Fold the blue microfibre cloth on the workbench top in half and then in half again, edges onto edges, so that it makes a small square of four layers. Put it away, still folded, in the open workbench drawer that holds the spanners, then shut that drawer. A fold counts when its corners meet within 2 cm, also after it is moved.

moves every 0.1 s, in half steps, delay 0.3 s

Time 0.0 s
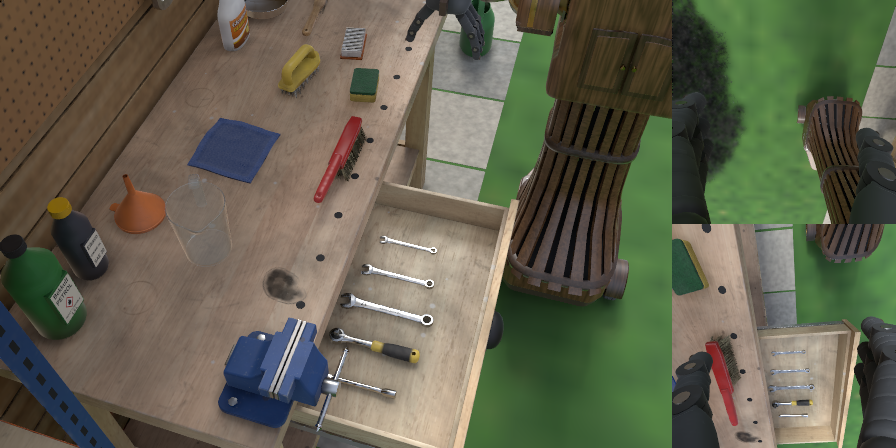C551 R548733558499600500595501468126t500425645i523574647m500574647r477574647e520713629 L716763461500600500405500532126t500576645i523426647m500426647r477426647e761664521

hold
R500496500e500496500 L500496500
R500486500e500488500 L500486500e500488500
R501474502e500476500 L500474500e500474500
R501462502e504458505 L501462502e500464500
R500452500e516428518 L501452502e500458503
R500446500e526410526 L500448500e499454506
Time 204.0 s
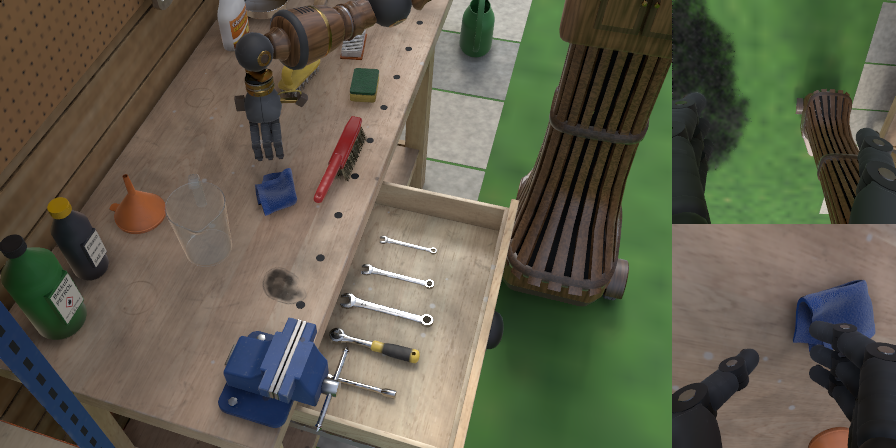C551 R451775526501599485507485401045t500468645i523531647m500531646r477530647e520727583 L716723461500600500405500532126t500576645i523426647m500426647r477426647e761623521

R498516467482498498500
R498518477486498498500
R501522487493498500500
R501524494
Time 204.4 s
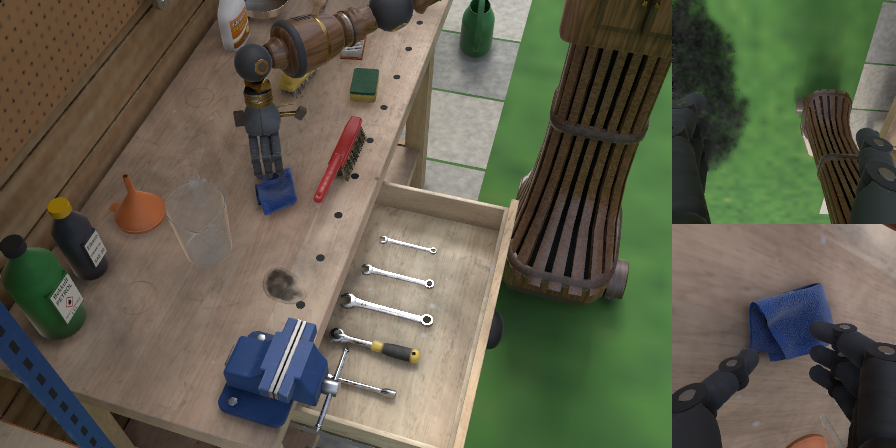C551 R450779515504595468511467406045t500468645i523531647m500531646r477530647e521727579 L716723461500600500405500532126t500576645i523426647m500426647r477426647e761623521

R500526500
R500524500
R500516500
hold
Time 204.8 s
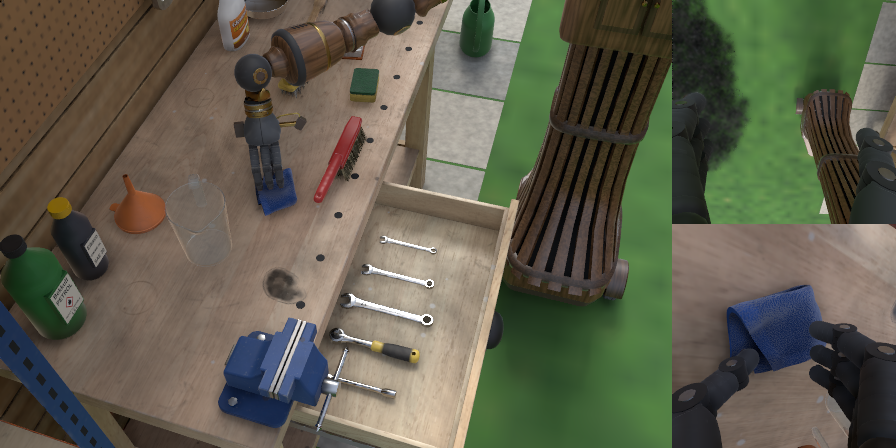C551 R450783511505592462512461408045t500468645i523531647m500531646r477530647e522727577 L716723461500600500405500532126t500576645i523426647m500426647r477426647e761623521

Rt500499500
hold
hold
R500504500
R500506500
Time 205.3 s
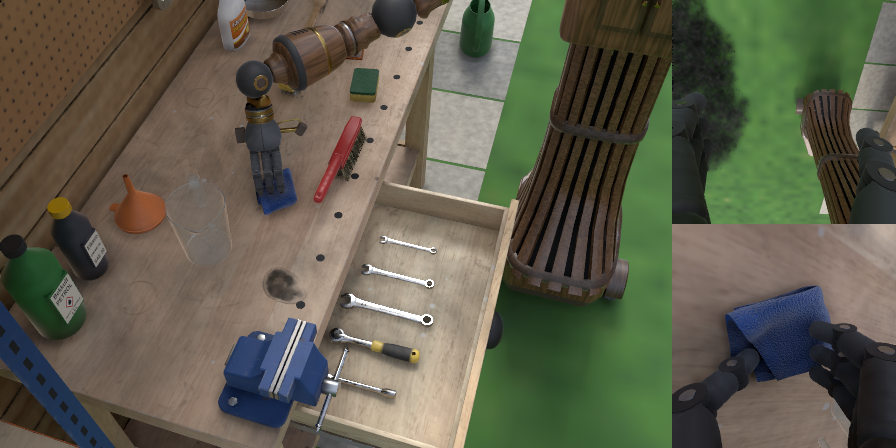C551 R450787511505592462512461408045t500468645i523531647m500531646r477530647e522728575 L716723461500600500405500532126t500576645i523426647m500426647r477426647e761623521

hold
Rt500498500
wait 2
R502502516t500497500
R502502533
R502504550
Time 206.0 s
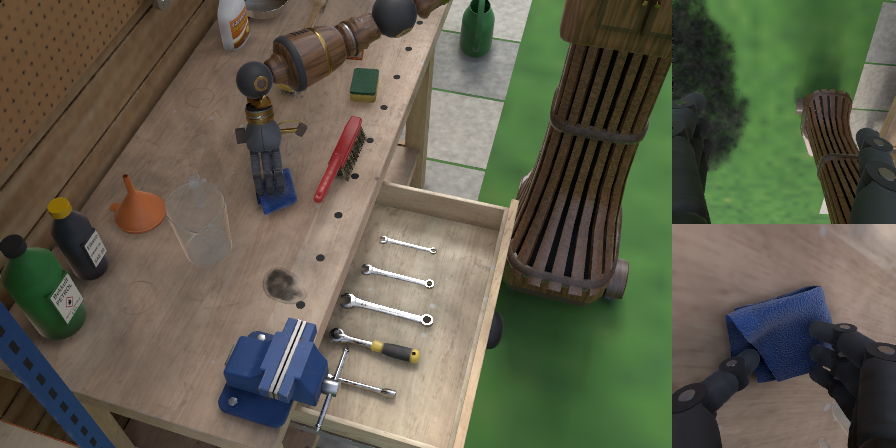C551 R450787511505592462512462408045t500469645i523531647m500531646r477530647e522728575 L716723461500600500405500532126t500576645i523426647m500426647r477426647e761623521

R503500559
R504500564t500497501
R504502564499500498500
R503502562
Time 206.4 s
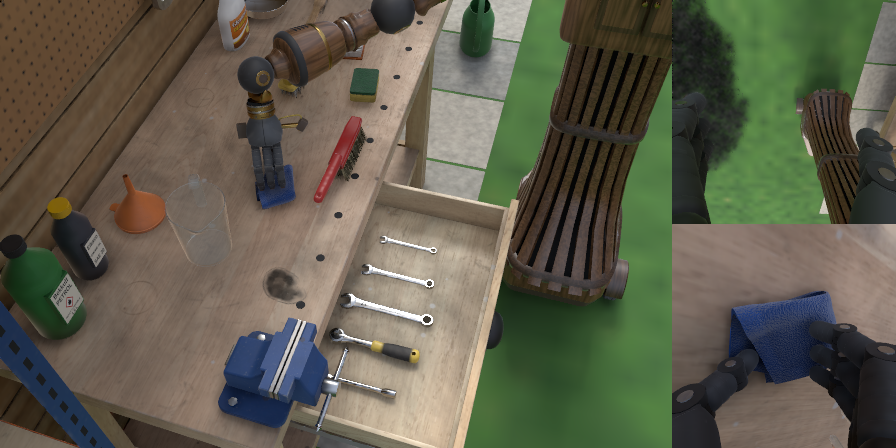C551 R450788517504592462512462408046t500468644i523531647m500531646r477530647e522730583 L716723460500600500405500532126t500576645i523426647m500426647r477426647e761623521

R505500561
R505500561
R503502559
R502502550
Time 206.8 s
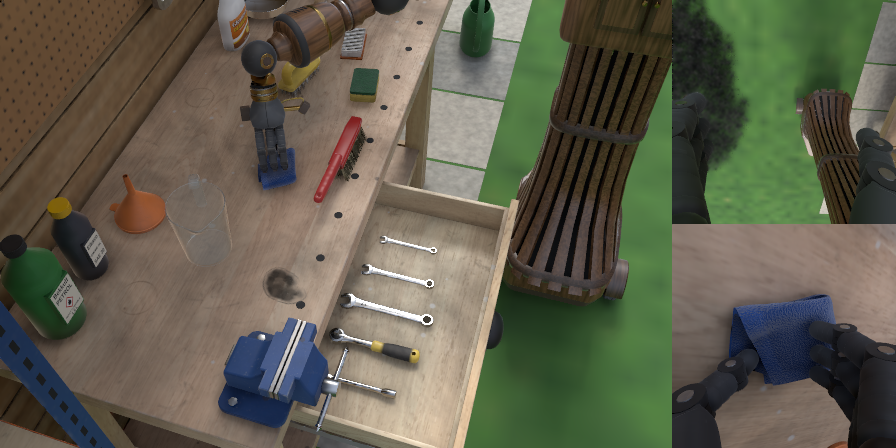C551 R452788531505592462512462408045t500468645i523531647m500531646r477530647e520729600 L716723461500600500405500532126t500576645i523426647m500426647r477426647e761623521

R503498538
R500480520506498501500t500497501
R499462506511496502500
R496454498514492502500t500500501
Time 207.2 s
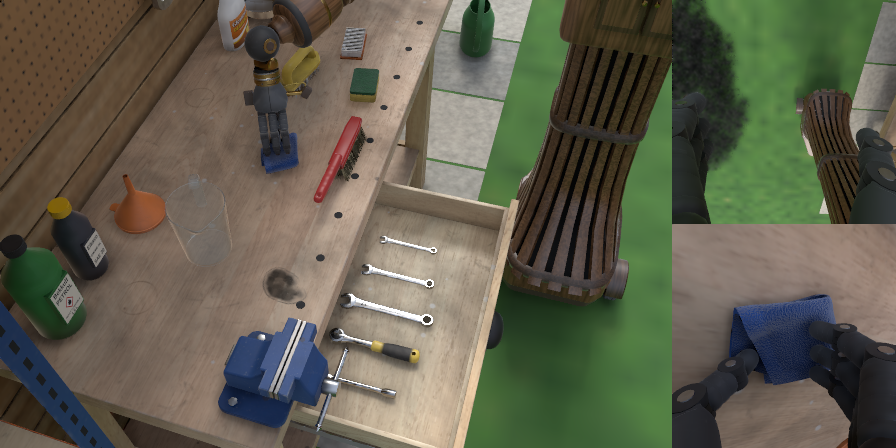C551 R453788542505592462512462408046t500468645i523531647m500531646r477530647e519720614 L716723461500600500405500532126t500576645i523426647m500426647r477426647e761623521

R495458496514488502500t500502500
R489474498514486505500t500502499
R483492500514482505500
R480502500514480505500
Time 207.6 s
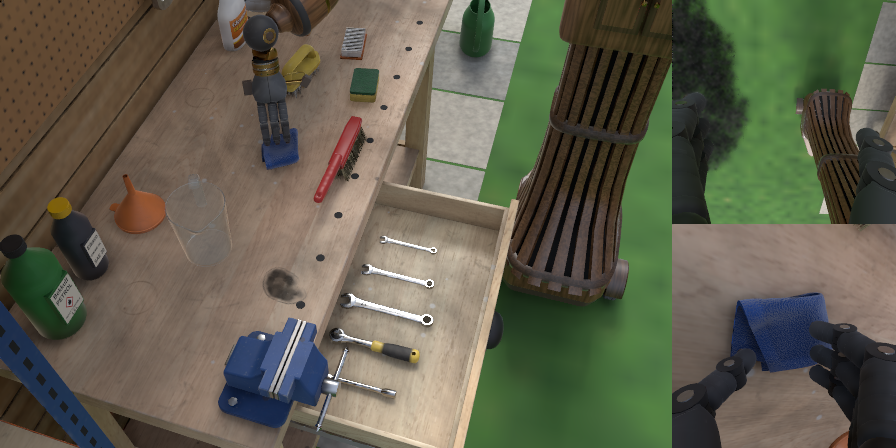C551 R453782545505594467514467407048t500465646i523531647m500531646r477530647e517715615 L716723461500600500405500532126t500576645i523426647m500426647r477426647e761623521

R479502498515480507500
R479500498515480507500
R479500498515480507500
R480500500515480507500
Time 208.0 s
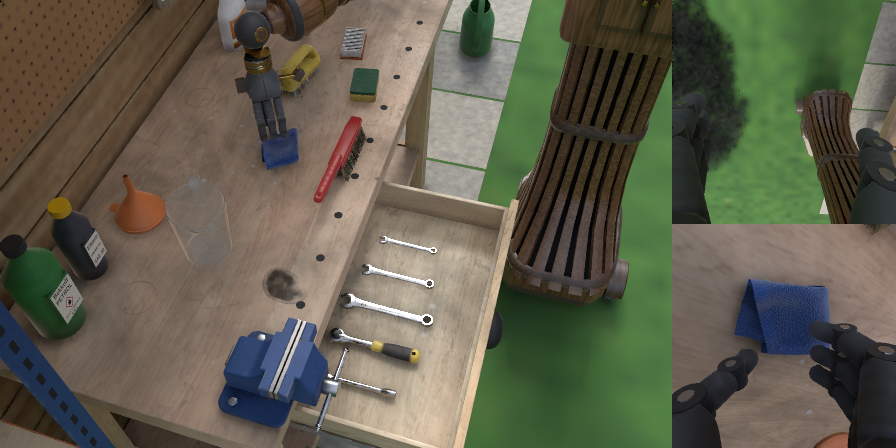C551 R449778545505598479528478407046t500467645i523531647m500531646r477530647e517721605 L716723461500600500405500532126t500576645i523426647m500426647r477426647e761623521

R480500500515482507500
R480502500512484506500
R483500500511484505500
R487500499510488503500
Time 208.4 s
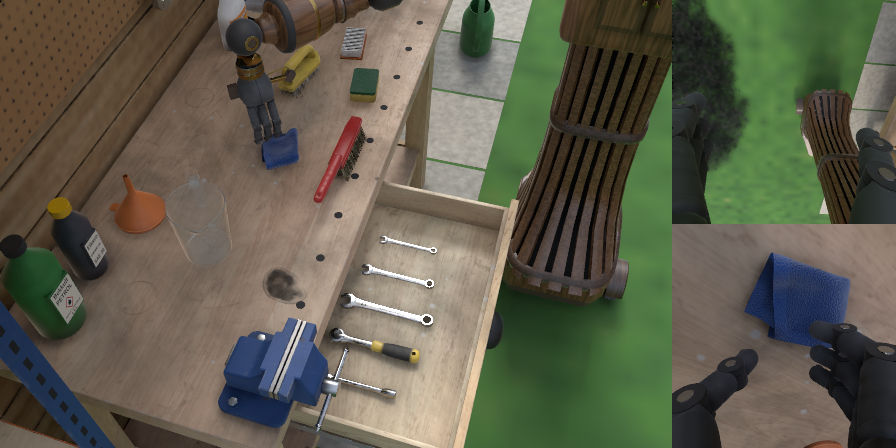C551 R444778546503599490543490410046t500467645i523531647m500531646r477530647e518723592 L716723461500600500405500532126t500576645i523426647m500426647r477426647e761623521

R492500499508486504500
R496500501504462505500
R498498501500434503500
R498498501500414500500
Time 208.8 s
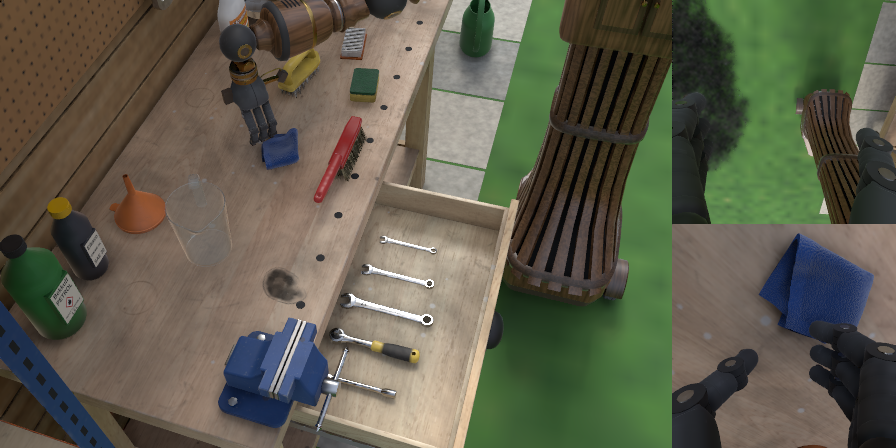C551 R441779546501600498553498415046t500467645i523531647m500531646r477530647e518721582 L716723461500600500405500532126t500576645i523426647m500426647r477426647e761623521

R500500500500406500500
R502500499500408500500
R501500502500418500500
R500498500498450501500
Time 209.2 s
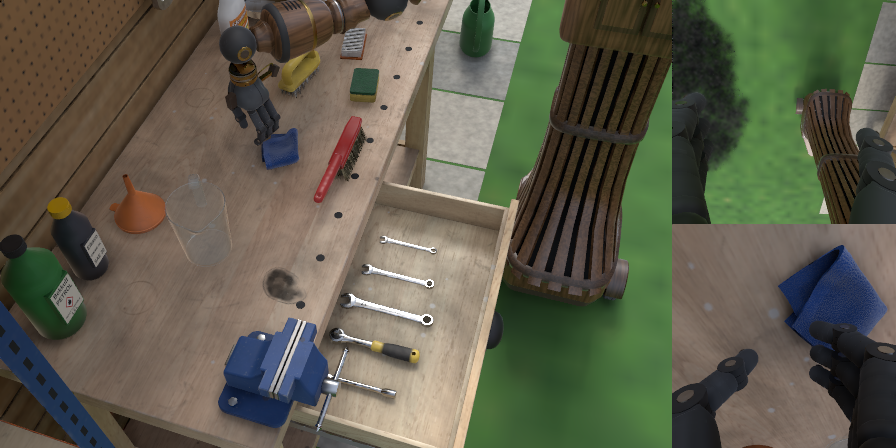C551 R440779546500600500584500446046t500467645i523531647m500531646r477530647e518721581 L716723461500600500405500532126t500576645i523426647m500426647r477426647e761623521

R500498500498482501500
hold
hold
R505500506500508500500t500503500i500497500m500497500r500496500
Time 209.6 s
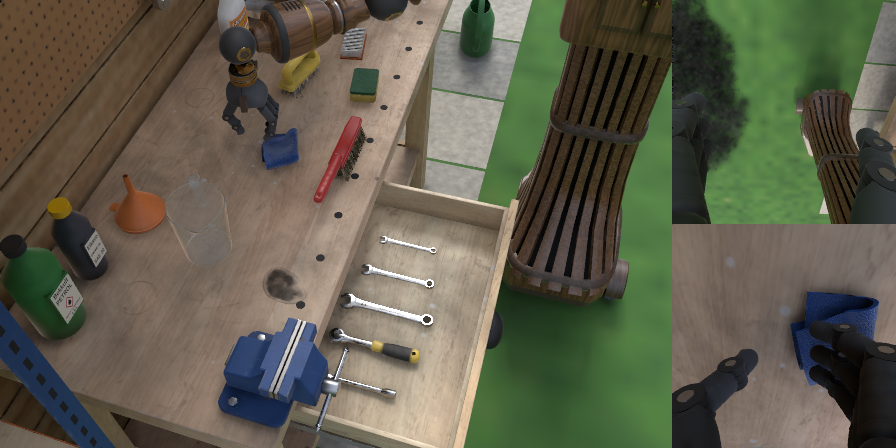C551 R440779546500600500600500499046t500467645i523531647m500531646r477530647e518721581 L716723461500600500405500532126t500576645i523426647m500426647r477426647e761623521

R511500512500514500500t500505500i500495500m500495500r500495500
R517500517500520500500i500495500r500495500
R520500518500524500500t500505500i500495500m500495500r500495500
R521498519500524497500t500505500i500495500m500496500r500495500
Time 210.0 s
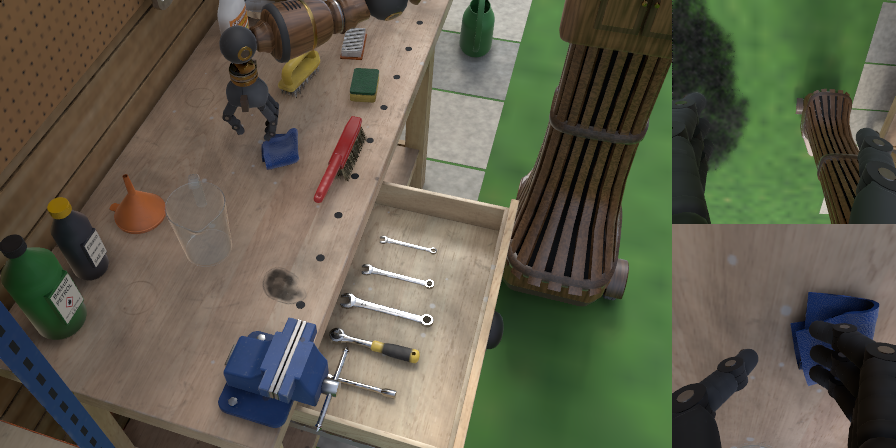C551 R440779546500600500600500498046t500468645i523530647m500531646r477530647e518722583 L716723460500600500405500532126t500576645i523426647m500426647r477426647e761623521

R520498518500524497500t500505500m500496500
R520500518500524500500i500498500m500499500
R520500518500524500500t500512496i500493498m500494499r500493498
R518498519499522498500t500504499i500498499m500498500r500498499
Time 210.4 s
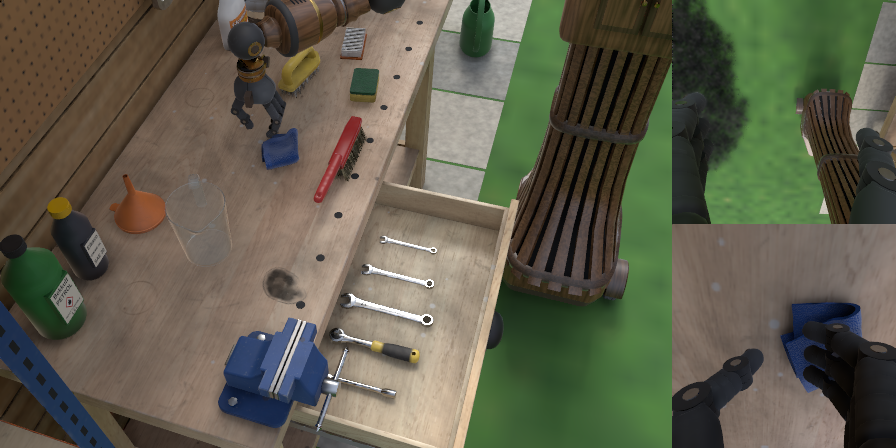C551 R444779549499600500599501484036t500472645i523525647m500526646r477525647e518724593 L716723461500600500405500532126t500576645i523426647m500426647r477426647e761623521

R516498515499520498500t500499500i500500501r500501500
R514500512500516500500t500496502i500503501m500501501
R509500509500518500500i500502501
R504498505499548498500t500498501
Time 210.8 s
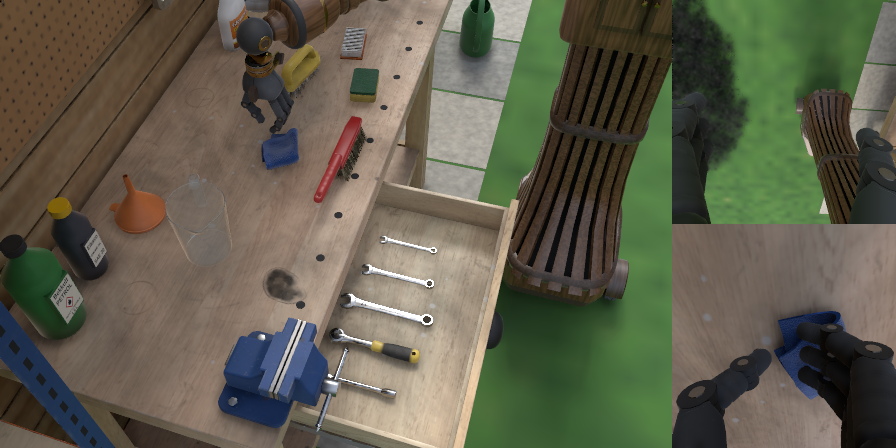C551 R449778553500600500594500465022t500481643i523519645m500521646r477518646e518722604 L716723461500600500405500532126t500576645i523426647m500426647r477426647e761623521

R501498502499582498500
R501500502502598499500
R500500500502600499500
R500500500500600500500
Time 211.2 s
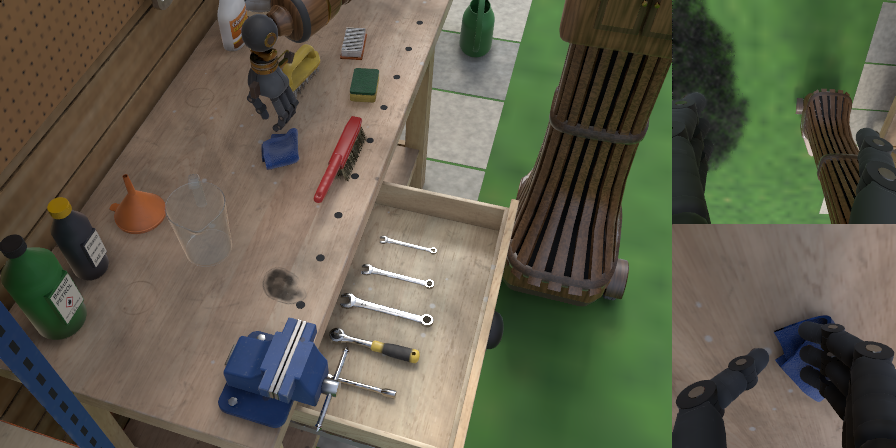C551 R451779555500600500588501452027t500477645i523521647m500522647r477521646e517720609 L716723461500600500405500532126t500576645i523426647m500426647r477426647e761623521

R500500500500600500500
R501498502500602500500
R501498502499602498500
R500498500500600497500
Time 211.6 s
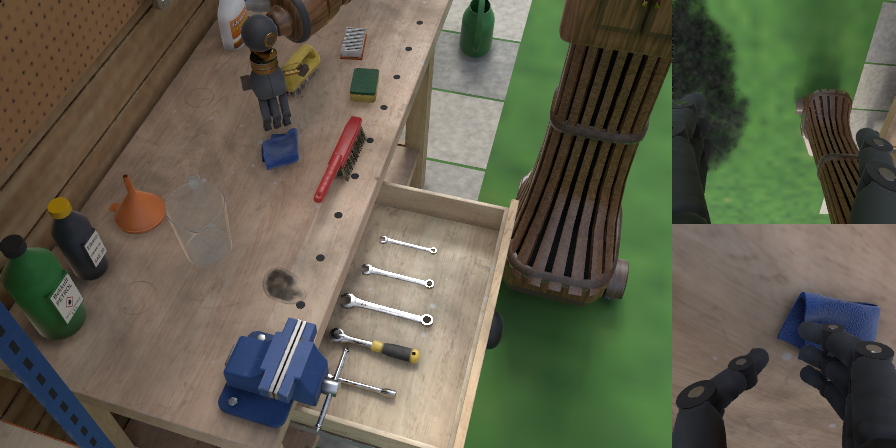C551 R451779555500600500525500403027t500477645i523522647m500522647r477521646e517720609 L716723461500600500405500532126t500576645i523426647m500426647r477426647e761623521

R500500500502600499500
R500500500502602499500
R500500500500602500500
R500500500500600500500
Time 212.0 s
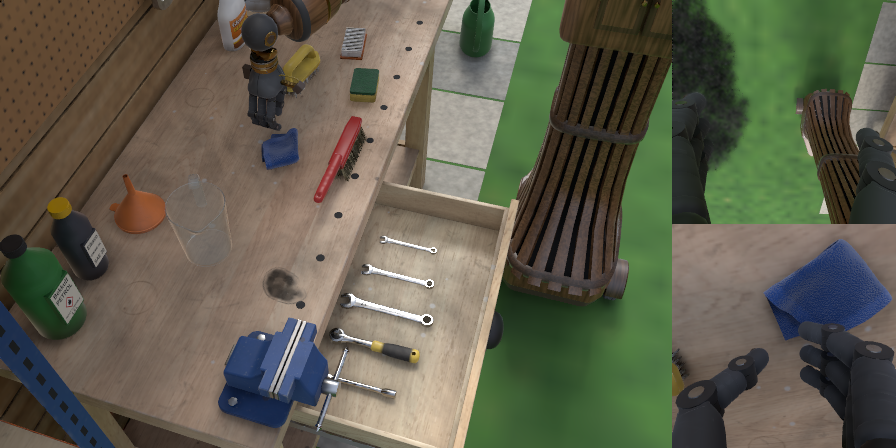C551 R451778555500600500459500409027t500477645i523522647m500522647r477521646e517720609 L716723461500600500405500532126t500576645i523426647m500426647r477426647e761623521

R501498502500600500500
R501498502502602499500
R500500500502602499500
R499500498500600500500
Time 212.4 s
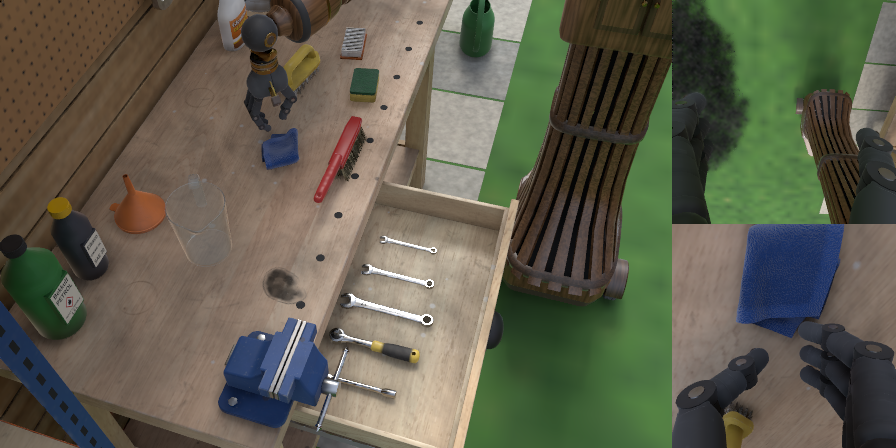C551 R451779555500600500404500471027t500477645i523522647m500522647r477521646e518720609 L716723461500600500405500532126t500576645i523426647m500426647r477426647e761623521

R500500500500600500500
R501498502500600500500
R501498502502602499500
R500498500502602499500
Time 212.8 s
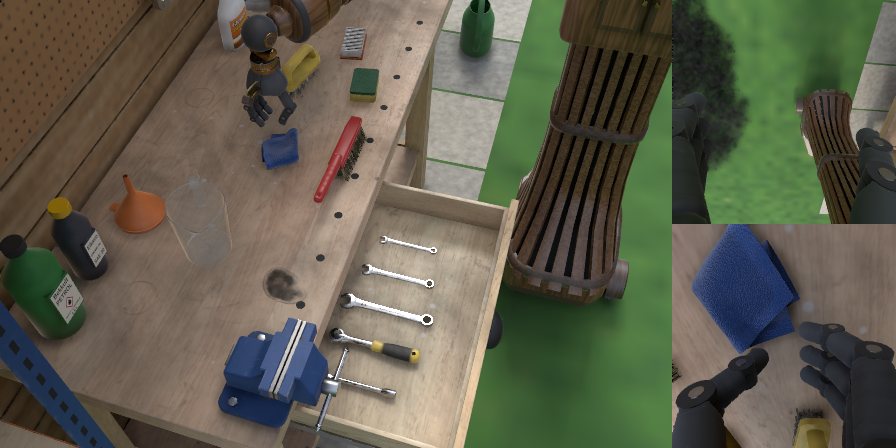C551 R451779555500600500411500545027t500477645i523522647m500522647r477521646e518720608 L716723461500600500405500532126t500576645i523426647m500426647r477426647e761623521

R500500500500600500500
R500502500500596500500
R500510503494564499500
R500520503486524501500
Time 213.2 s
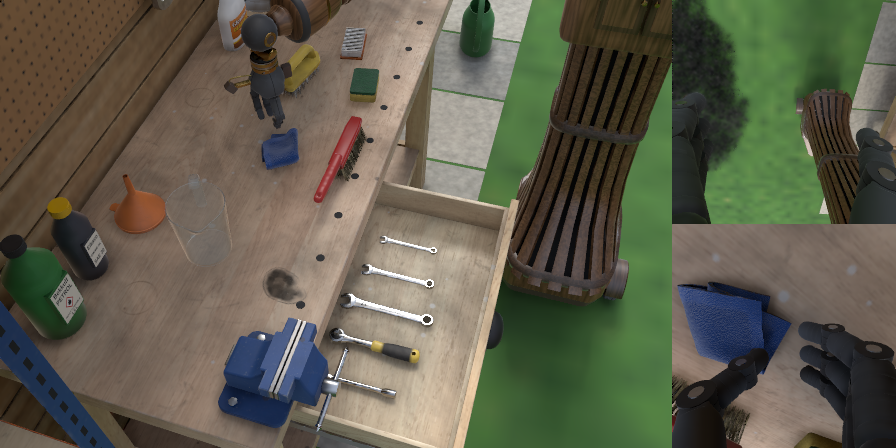C551 R451778555500600500466500594027t500477645i523522647m500522647r477521646e518720608 L716723461500600500405500532126t500576645i523426647m500426647r477426647e761623521

R501526504484504502500
R501528504484500502500
R500530500
R500528500
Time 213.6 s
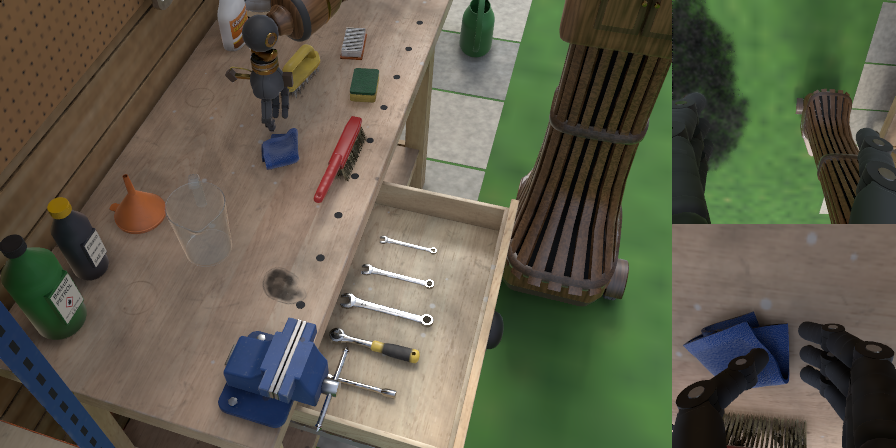C551 R451781555499600495513505599027t500477645i523522647m500522647r477521646e517718612 L716723460500600500405500532126t500576645i523426647m500426647r477426647e761623521

R500530497
R500528500
R501518502
hold
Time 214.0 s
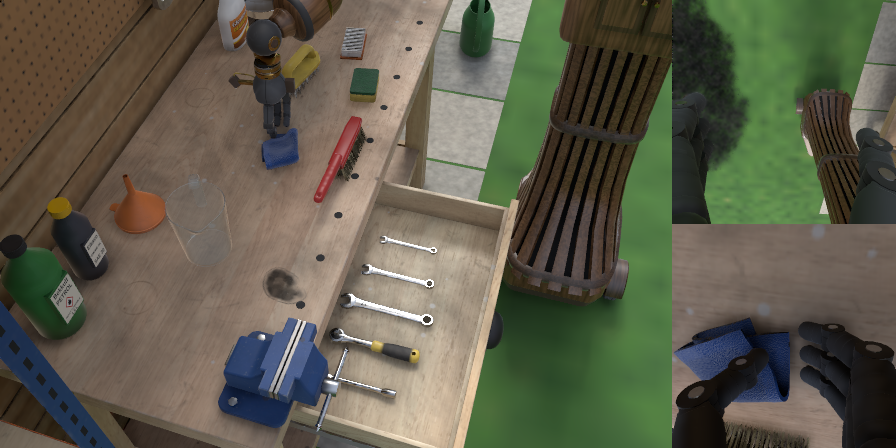C551 R451787555499599488512512599027t500477645i523522647m500522647r477521646e518718615 L716723461500600500405500532126t500576645i523426647m500426647r477426647e761623521

R500508500
Rm500501500
Ri500501500
Rt500503500i500497500m500497500r500497500
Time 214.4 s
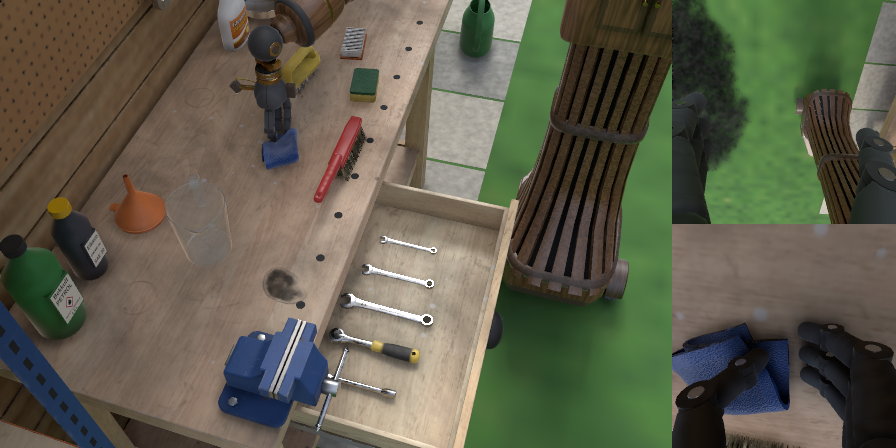C551 R451790555498599488512512599027t500477645i523521646m500521647r477521646e519721614 L716723461500600500405500532126t500576645i523426647m500426647r477426647e761623521

Rt500505500i500496500m500496500r500495500
hold
Rt500505500i500496500m500496500r500495500
Rt500505500i500496500m500496500r500496500
Rt500505500m500496500r500496500
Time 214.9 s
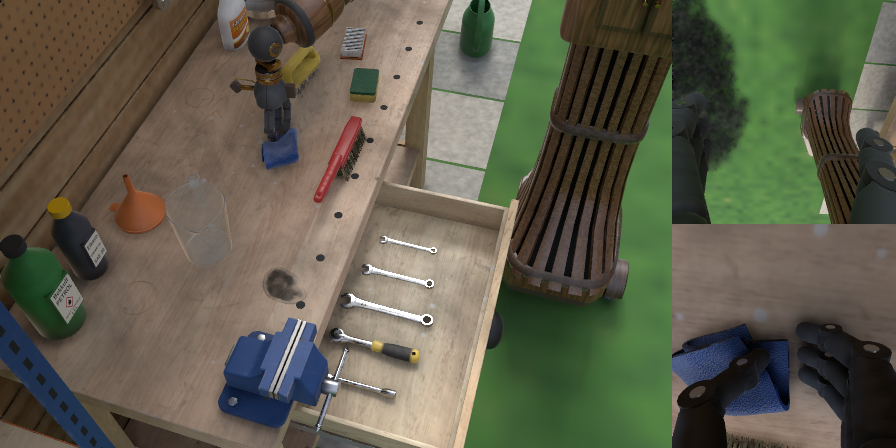C551 R451791555498599488512512599022t500479645i523518646m500519646r477519646e519721614 L716723461500600500405500532126t500576645i523426647m500426647r477426647e761623521

Rt500505500i500496500m500496500r500496500
Rt500505500m500496500r500496500
Rt500505500i500497501m500496501r500496501
Rt500505500i500497501m500496501r500496501
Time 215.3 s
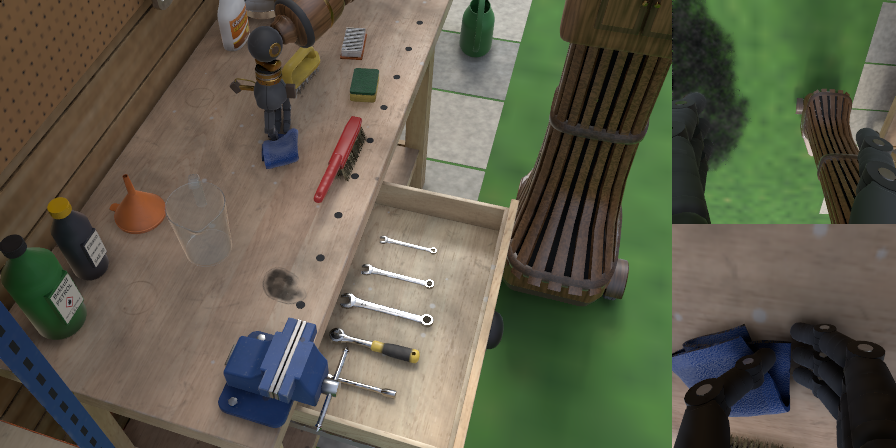C551 R451791555498599489512512599013t500484645i523514646m500514646r477514646e519721613 L716723461500600500405500532126t500576645i523426647m500426647r477426647e761623521

Rt500505500i500496500m500496500r500496500
Rt500505500i500495500m500495500r500494500
Rt500505500i500495500m500495500r500494500
Rt500506500i500496500m500495500r500495500
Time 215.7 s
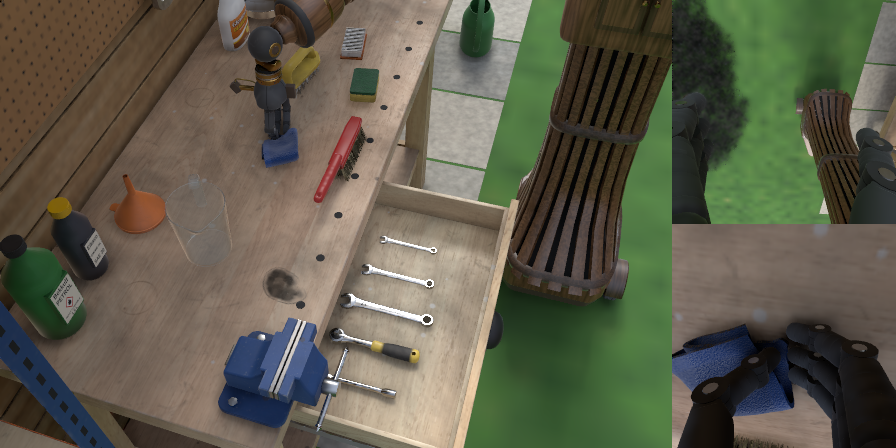C551 R451791555498599488512512599004t500488645i523511647m500510647r477509647e519721613 L716723461500600500405500532126t500576645i523426647m500426647r477426647e761623521

R501504502t500501500i500495500m500494500r500494500
Ri500495500m500493499
Ri500495500m500493499
Rt500506498i500500499m500497499r500498499
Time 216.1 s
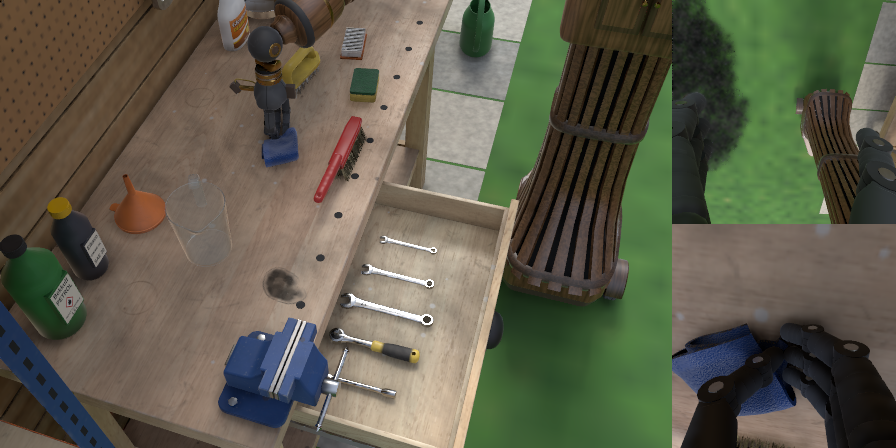C551 R451791555498599488512512599000t500491646i523506647m500507647r477504647e519721613 L716723461500600500405500532126t500576645i523426647m500426647r477426647e761623521

Rt500510496i500499499m500495497r500497498
hold
hold
hold
Ri500502500r500502500
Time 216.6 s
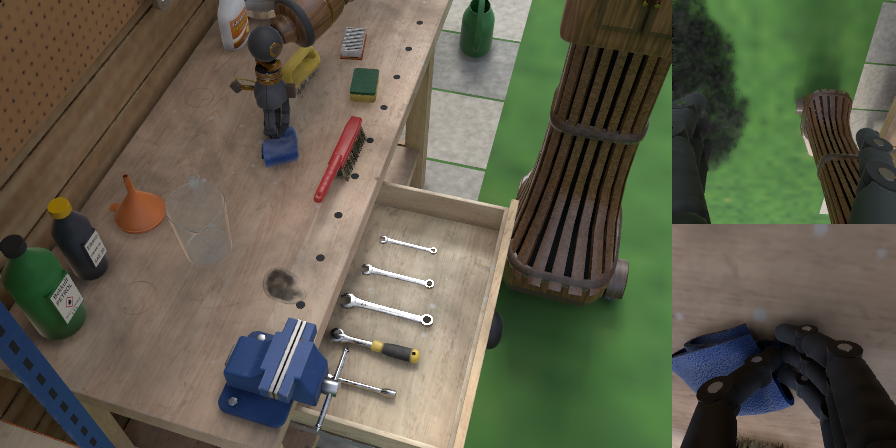C551 R451791555498599488512512599000t500490646i523502646m500506648r477500647e519721614 L716723461500600500405500532126t500576645i523426647m500426647r477426647e761623521

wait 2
Ri500502500r500502500
hold
Ri500502500r500502500
hold
Ri500502500r500502500
hold
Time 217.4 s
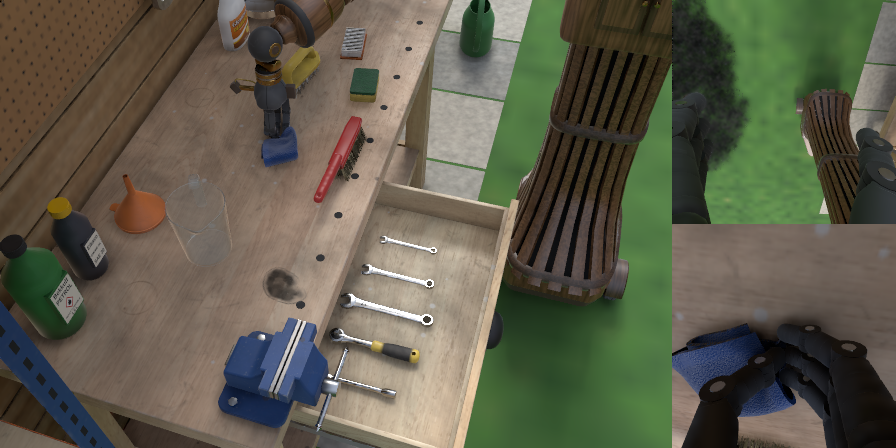C551 R451791555498599488512512599000t500493645i523504646m500506647r477502646e519721614 L716723461500600500405500532126t500576645i523426647m500426647r477426647e761623521

Ri500502500r500502500
hold
Ri500502500r500502500
Ri500502500
Ri500502500r500502500
R499492498i500503501
R498476494504502499500i500503501r500502500
R496456488507502500500i500503501
R498444484509502499500r500502500
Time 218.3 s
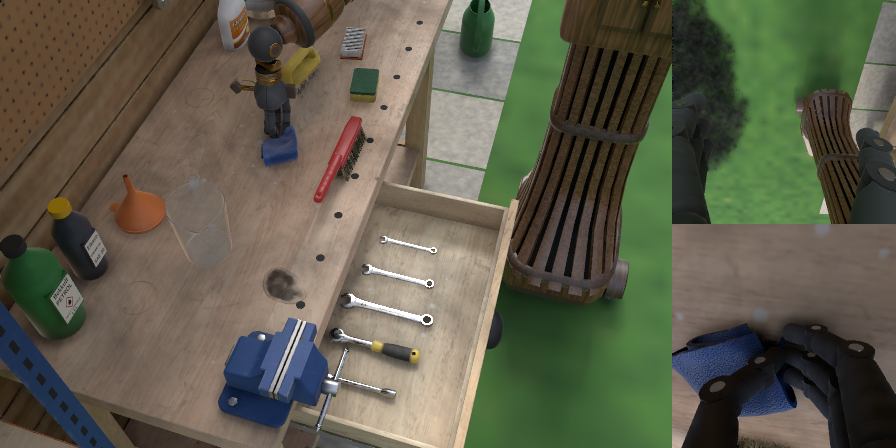C551 R451791555498599488512512599000t500493645i523509646m500506647r477506646e519721614 L716723461500600500405500532126t500576645i523426647m500426647r477426647e761623521

R502436479507504500500i500502500m500493498r500502500
R507436475506504498500i500502500r500502500
R512432472506506498500r500502500
R520430463506506498500r500503500
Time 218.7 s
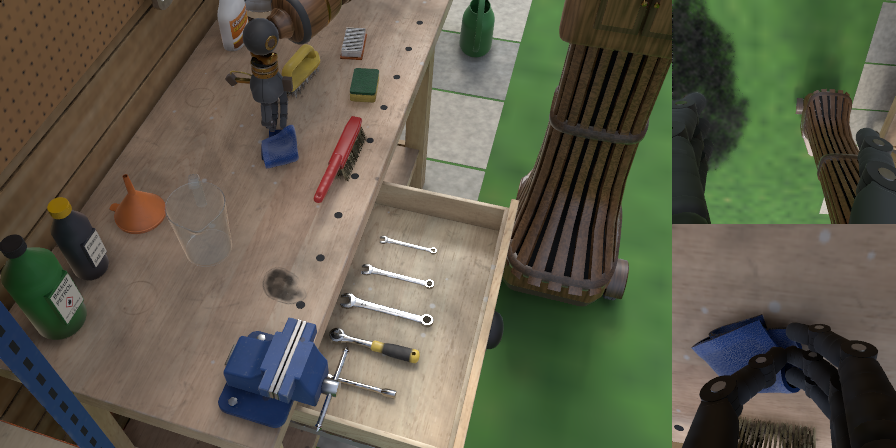C551 R450781552499600493514507599000t500494645i523511647m500507648r477508646e518720610 L716723461500600500405500532126t500576645i523426647m500426647r477426647e761623521

R526426457506508498500r500503501
R529426454504508499500r500503501
R527430456500506500500
R526436454494506502500
